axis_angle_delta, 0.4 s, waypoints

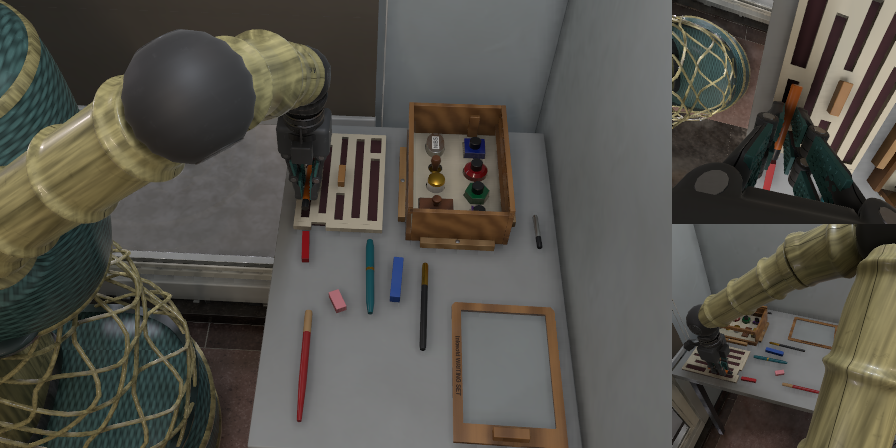R 520 80 48, 0 -1 -100, 100 -7 0, 11. Camera 592 -820 1074, -2 62 -78, 100 1 -1

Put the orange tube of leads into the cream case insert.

position: 0.0 0.2 -0.6; rotation: 0.43 0.01 0.90 0.7; gripper: 0.9
